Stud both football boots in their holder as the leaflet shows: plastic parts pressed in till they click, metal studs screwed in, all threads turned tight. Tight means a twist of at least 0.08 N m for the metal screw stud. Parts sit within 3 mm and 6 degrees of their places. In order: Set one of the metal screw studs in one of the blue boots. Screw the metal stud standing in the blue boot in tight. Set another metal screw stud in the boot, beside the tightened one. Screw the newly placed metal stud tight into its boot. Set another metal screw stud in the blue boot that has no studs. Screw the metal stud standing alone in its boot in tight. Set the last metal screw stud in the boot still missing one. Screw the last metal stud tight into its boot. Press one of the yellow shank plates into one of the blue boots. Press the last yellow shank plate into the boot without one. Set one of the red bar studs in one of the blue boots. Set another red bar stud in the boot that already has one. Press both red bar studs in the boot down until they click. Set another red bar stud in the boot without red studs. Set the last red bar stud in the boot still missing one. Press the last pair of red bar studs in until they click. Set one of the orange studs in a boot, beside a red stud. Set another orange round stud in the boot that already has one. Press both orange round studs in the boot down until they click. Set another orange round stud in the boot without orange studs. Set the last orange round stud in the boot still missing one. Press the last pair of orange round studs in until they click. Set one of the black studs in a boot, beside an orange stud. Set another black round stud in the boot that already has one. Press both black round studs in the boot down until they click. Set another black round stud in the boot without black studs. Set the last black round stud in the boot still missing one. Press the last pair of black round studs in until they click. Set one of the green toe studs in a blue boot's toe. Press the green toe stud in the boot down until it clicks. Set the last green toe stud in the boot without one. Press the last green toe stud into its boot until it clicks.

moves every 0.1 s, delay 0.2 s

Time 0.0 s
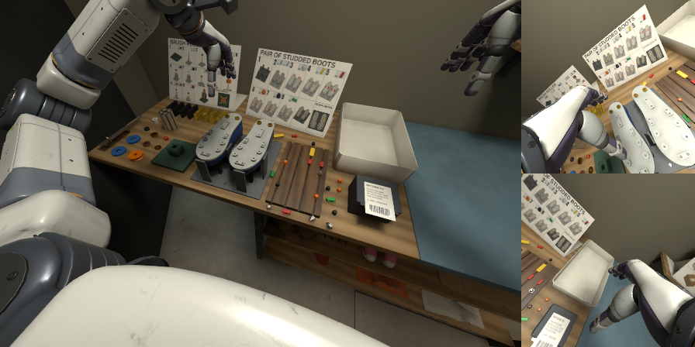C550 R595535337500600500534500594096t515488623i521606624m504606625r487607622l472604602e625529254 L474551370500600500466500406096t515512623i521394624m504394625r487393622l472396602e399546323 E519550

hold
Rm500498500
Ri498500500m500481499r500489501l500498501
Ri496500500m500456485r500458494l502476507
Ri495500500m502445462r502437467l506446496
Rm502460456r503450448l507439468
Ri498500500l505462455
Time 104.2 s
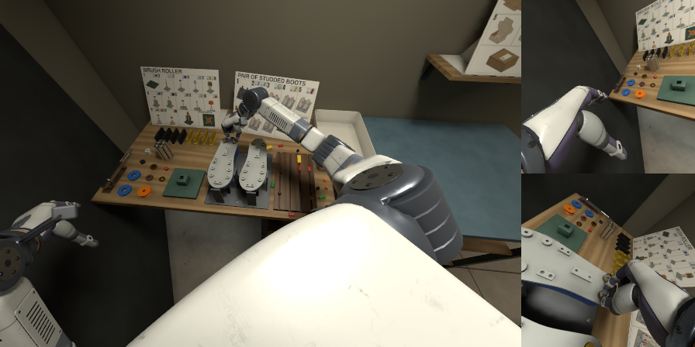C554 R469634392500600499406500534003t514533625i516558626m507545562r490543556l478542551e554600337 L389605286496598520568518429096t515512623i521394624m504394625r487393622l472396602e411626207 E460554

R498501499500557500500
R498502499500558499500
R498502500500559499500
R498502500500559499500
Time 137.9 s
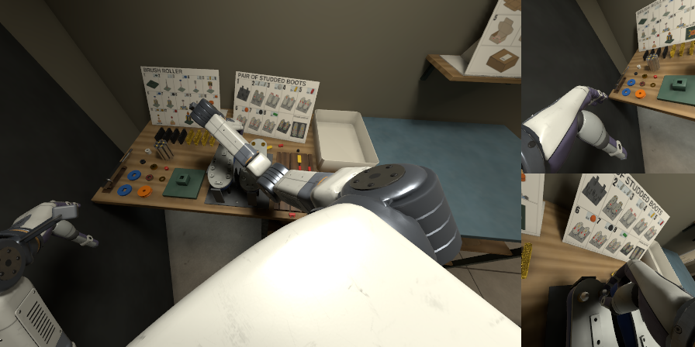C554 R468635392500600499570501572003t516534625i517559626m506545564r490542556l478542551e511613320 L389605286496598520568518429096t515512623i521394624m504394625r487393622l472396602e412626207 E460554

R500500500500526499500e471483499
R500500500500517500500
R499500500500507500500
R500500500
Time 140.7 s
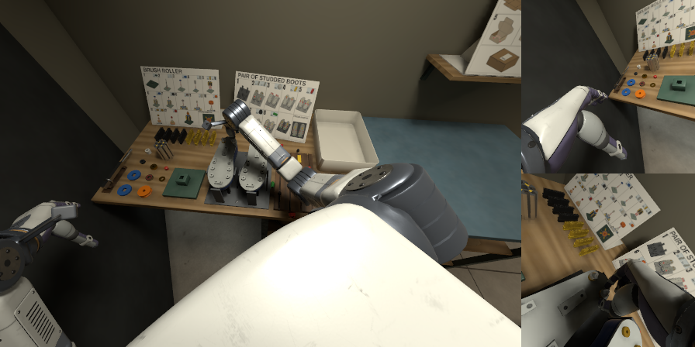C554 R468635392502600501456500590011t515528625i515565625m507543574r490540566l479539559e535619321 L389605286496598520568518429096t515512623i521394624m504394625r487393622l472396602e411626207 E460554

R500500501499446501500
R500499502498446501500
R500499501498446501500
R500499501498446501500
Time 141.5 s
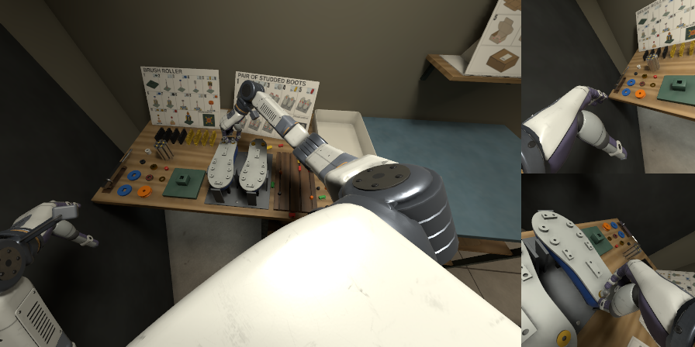C554 R468635392501600501406501466011t515529625i515565625m507543574r490540566l479539559e539600339 L389605286496598520568518429096t515512623i521394624m504394625r487393622l472396602e412626207 E460554

R501500500500497500500
R501500500
hold
Rt500506500i500495500
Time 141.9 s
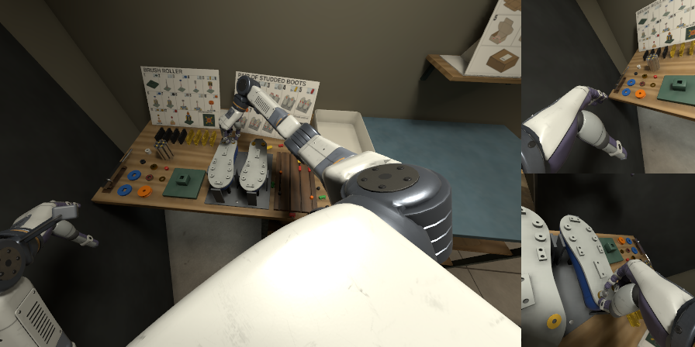C554 R468635392500600500415500447011t515529625i515565625m507543574r490540566l479539559e532594343 L389605286496598520568518429096t515512623i521394624m504394625r487393622l472396602e412626207 E460554

R500501500
R500502500t500506500i500495500
R501503500t500500499i501494500
Rt500504499i500497499
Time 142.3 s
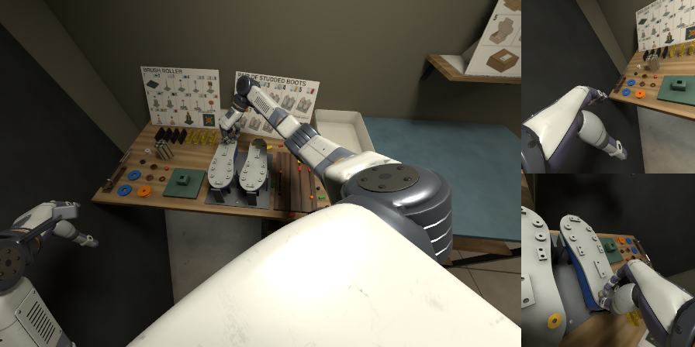C554 R468635392500600500415500447005t515532625i515561626m507543574r490540566l479539559e532594343 L389605286496598520568518429096t515512623i521394624m504394625r487393622l472396602e412626207 E460554

Rt501510497i501492497m500500499r500501498l500501499
R500501501500505500500t502516495i502489495m500500497r500500497l501500497
R500501500500515500500t501516495i502487495l501501497
R500501500500523500500t501515495m500500497r500500497
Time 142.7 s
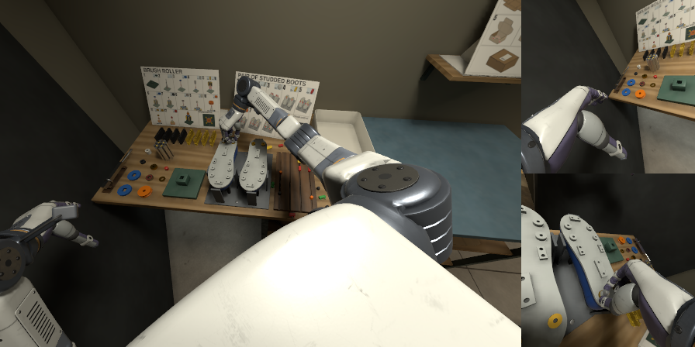C554 R468635392500600500415500447003t515533625i516559625m507543574r490540565l478539559e532594343 L389605286496598520568518429096t515512623i521394624m504394625r487393622l472396602e412626207 E460554

R500500500500527500500m500500497r500500497l501500498
R500500501500527500500t503515496m500500497l500500498
R500501500500527500500m500500497r500500497l500500498
R500501500500527500500
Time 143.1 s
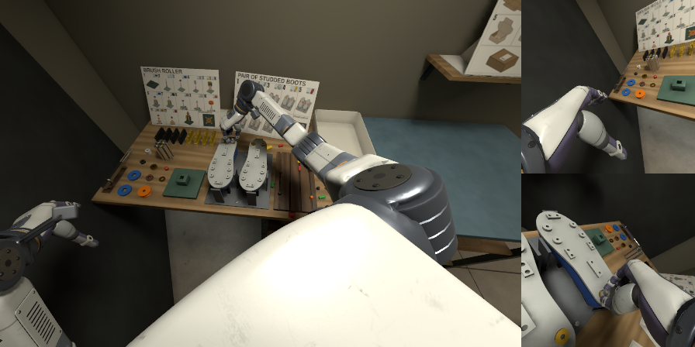C554 R468636392500600500403500475002t513534624i516559625m507543570r491540561l479540556e538599340 L389605286496598520568518429096t515512623i521394624m504394625r487393622l472396602e412626207 E460554

R500501500500527500500m500500497r499500497l500501498e513516486
R500501501500527500500
R500501500500527500500t504514495m500500497r500501498l500501498
R500500500501527500500
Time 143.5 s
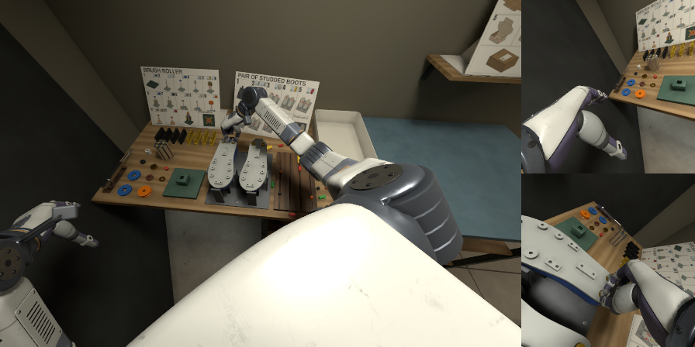C554 R468636392500600500401500511002t514534625i516559625m507544566r490540558l479540553e544605335 L389605286496598520568518429096t515512623i521394624m504394625r487393622l472396602e412626207 E460554

R500501500501527500500
R500500500500527500500m500501498r499501499l500501499
R500500500500527500500
R500500500500527500500
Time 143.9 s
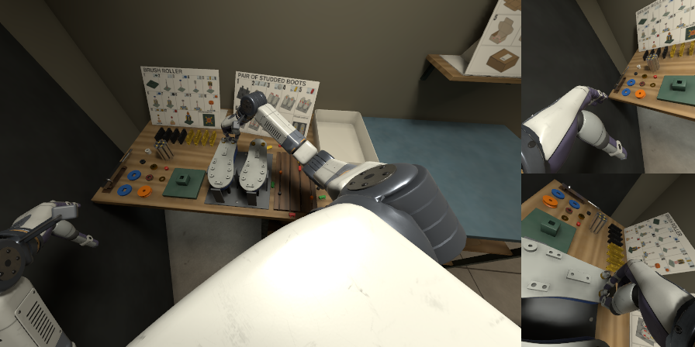C554 R468636392500600500411500546002t515534624i516560625m507544564r491541557l478541552e547610330 L389605286496598520568518429096t515512623i521394624m504394625r487393622l472396602e412626207 E460554

R500500500500527500500r500502499
R500501500500527500500
R500500500500527500500
R500500500500527500500
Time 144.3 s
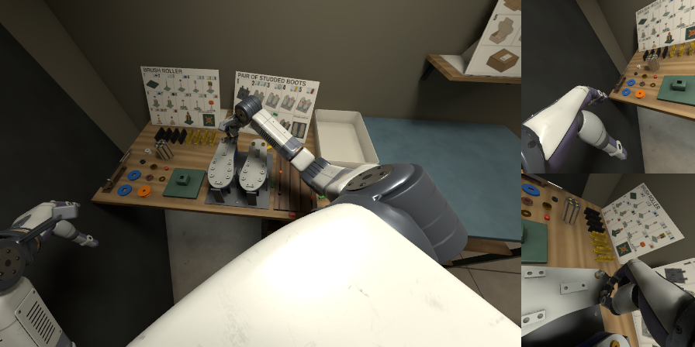C554 R468635392500600500434500575003t515534624i516560625m507545562r490543556l478542551e546614326 L389605286496598520568518429096t515512623i521394624m504394625r487393622l472396602e412626207 E460554

R500500500500527500500
R500500500500527499500
R500500500500527499500
R500500500500527499500
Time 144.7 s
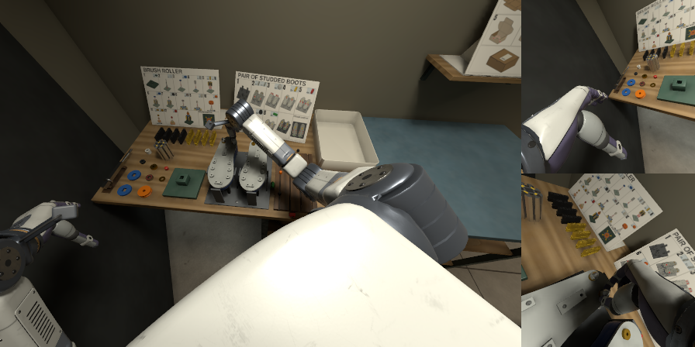C554 R468636392499600500465500594003t515534624i516560625m507545562r490543556l478542551e540617323 L389605286496598520568518429096t515512623i521394624m504394625r487393622l472396602e412626207 E460554

R500500500501527500500
R500500500501527500500
R500500500500527500500
R500500500500527499500
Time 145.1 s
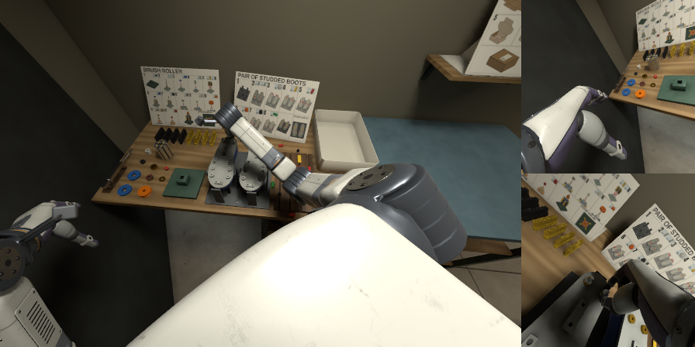C554 R468636392500600500501500600003t515534624i516560625m507545562r490543556l478542551e531618321 L389605286496598520568518429096t515512623i521394624m504394625r487393622l472396602e412626207 E460554

R500500500500527499500
R500500500500527499500
R500500500500526500500
R500500500500526500500
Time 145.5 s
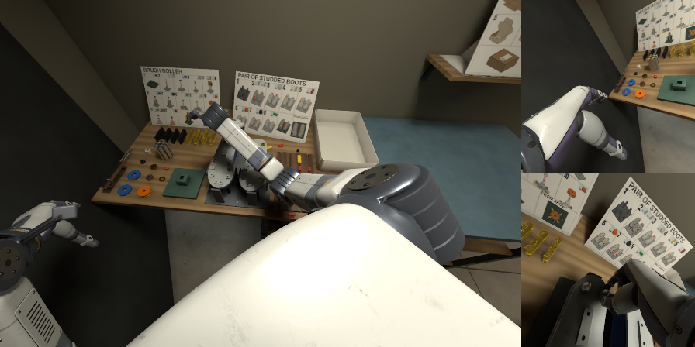C554 R469636392500600500537500593003t515534624i516560625m507545562r490543556l478542551e521617319 L389605286496598520568518429096t515512623i521394624m504394625r487393622l472396602e412626207 E460554

R500500500500527500500
R500500500500527499500
R500500500500527499500
R500500500500527500500
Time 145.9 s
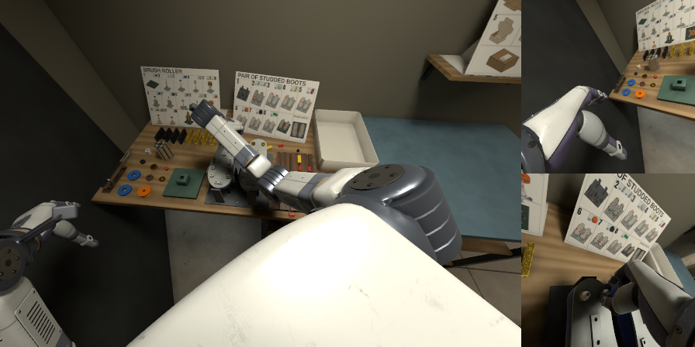C554 R468636392500600500571500570003t515534624i516560625m507545562r490543556l478542551e509613320 L389605286496598520568518429096t515512623i521394624m504394625r487393622l472396602e412626207 E460554

R500500500500527500500
R500500500500521500500
R500500500500511500500e487492499
R500501499500504500500t507514496
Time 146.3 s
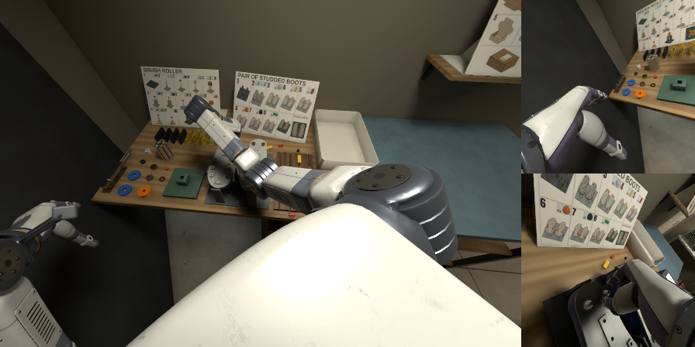C554 R468636392500600500589500545002t512535624i516560625m507545562r490543556l478542551e502608321 L389605286496598520568518429096t515512623i521394624m504394625r487393622l472396602e412626207 E460554

hold
R500500500
hold
hold
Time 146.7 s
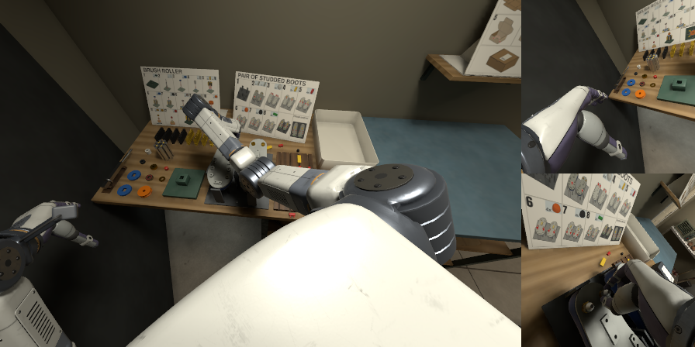C554 R468636392500600501592500539002t512535624i516560625m507545562r490543556l478542551e498606321 L389605286496598520568518429096t515512623i521394624m504394625r487393622l472396602e412626207 E460554

Rt508514496
hold
Rt506510497i501491497
R500499500t501503499i500497499
Rt500499500i500501500
R500499500t500497500i500503500
R500498500500495500500t501496500i500504500
R500499500500477500500
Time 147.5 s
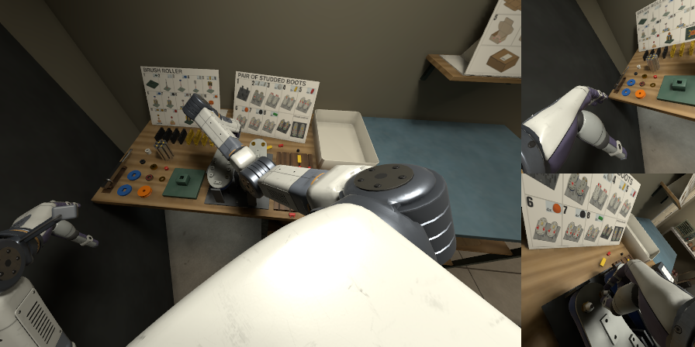C554 R469635392500600500592500539006t512533624i516562625m507545562r490543556l478542551e498606321 L389605286496598520568518429096t515512623i521394624m504394625r487393622l472396602e412626207 E460554

R501500500500457500500t500497500m500500501
R501501499500446500500t501498500m500499505r500499502l500499501
R501500500500444501500t502499500m500499506r500498506l501498505
R501500500500443501500r500498504l500498504e553519499
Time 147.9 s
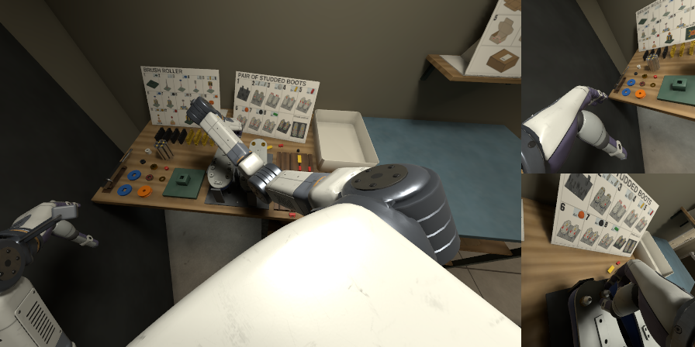C554 R469635392500600500571500570010t512529624i516565625m507544563r490543556l478542551e505611319 L389605286496598520568518429096t515512623i521394624m504394625r487393622l472396602e412626207 E460554

R500500500500443500500m499500503r500499506l501499506
R500500500500443500500t501500500r500499505
R500500500500443501500m500500502r500499505l501499504
R500500500500443501500m500500502r500500502l500500502
